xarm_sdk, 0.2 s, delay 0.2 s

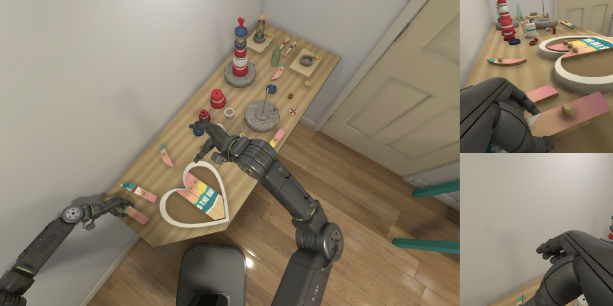R 556 -15 1268, -12 77 -62, 97 21 7, 81, tips 13 -10 103, 18 89 104, 3 90 105, -11 90 102, -24 88 86. L 386 332 869, -23 -50 -84, -90 43 -1, 17, tips 13 -18 104, 13 -59 105, 5 -36 55, -8 -34 50, -18 -33 45. Base. Camera 339 -143 1792, 34 5 -94, 6 -100 -3
right.set_servo_cartesian([556.2, -15.2, 1268.3, 173.3, -51.1, 107.4])
right.set_gripper_position(850)
right.move_thumb(12.5, -10.4, 103.3)
right.move_index(17.7, 89.0, 104.3)
right.move_middle(3.3, 89.6, 105.3)
right.move_ring(-10.5, 89.9, 102.2)
right.move_little(-23.6, 87.9, 85.8)
left.set_servo_cartesian([386.1, 331.9, 868.7, -179.6, -33.3, -115.9])
left.set_gripper_position(177)
left.move_thumb(12.7, -18.4, 104.4)
left.move_index(12.7, -59.1, 105.4)
left.move_middle(5.2, -36.5, 55.0)
left.move_ring(-8.1, -33.7, 49.9)
left.move_little(-17.7, -33.1, 44.8)
base.move(0.0, 0.0, 0.0)

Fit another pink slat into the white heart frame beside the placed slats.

right.set_servo_cartesian([555.4, -15.2, 1268.5, 173.3, -51.1, 107.4])
left.set_servo_cartesian([361.3, 340.4, 906.0, -179.4, -33.5, -96.0])
left.set_gripper_position(17)
left.move_thumb(14.4, -39.3, 98.8)
left.move_index(15.1, -39.1, 98.9)
left.move_middle(5.2, -37.5, 52.7)
left.move_ring(-8.1, -34.2, 47.9)
left.move_little(-17.6, -33.6, 43.2)
